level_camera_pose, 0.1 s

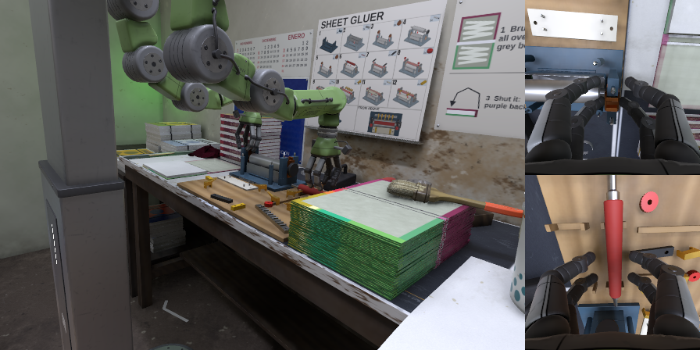R 204 266 976, 0 100 0, -76 0 -64, 47, tips 18 -31 147, 18 31 147, -18 32 147, -18 -32 146. L -52 210 1273, -10 99 -10, -67 1 75, 34, tips 18 25 147, 18 -25 146, -18 -18 150, -18 17 150. Base. Camera 1185, 1 25 97, 100 -5 0
R551566494500600500424500436047t500500500i500500500m500500500r500500500 L487552568490599490433501575034t500500500i500500500m500500500r500500500 B500500500

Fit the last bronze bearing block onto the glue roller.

R551567494500600500424500436047i500499500m500499500 L487554568490599490433501575034m500513496r500487496
